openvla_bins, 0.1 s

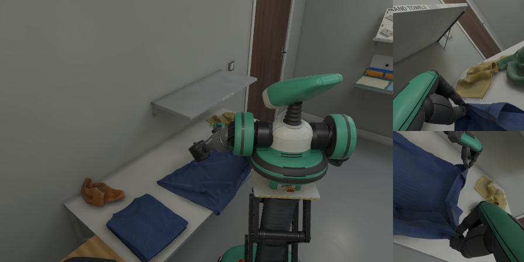R 419 107 1812, -1 83 56, -68 -41 61, 0, tips 15 36 125, 17 51 126, 6 44 67, -10 40 60, -21 40 54. L 181 11 1972, 11 44 89, -14 90 -42, 0, tips 15 -38 126, 17 -51 126, 6 -44 67, -10 -40 59, -21 -39 54. Base. Camera 1170, -2 -85 -53

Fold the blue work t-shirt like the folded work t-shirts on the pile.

128 128 127 128 128 128 0 128 128 128 128 128 128 128 128 127 128 129 127 128 129 127 126 127 129 131 127 128 0 128 128 128 128 128 128 128 128 127 128 128 128 128 128 128 128 128 128
